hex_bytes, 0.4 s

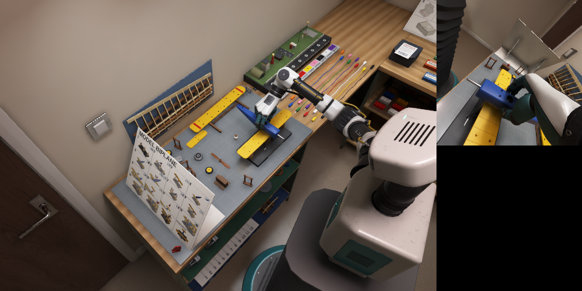R 159 1082 848, -12 98 -16, -69 -20 -70, 29, tips 15 24 124, 23 68 126, 6 68 125, -10 43 56, -22 42 51. Base. Camera 2071, -3 82 57, 100 4 0

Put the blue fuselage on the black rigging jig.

7FF80281A800800800DB0800800800800800800800800800800800800800800800800800800
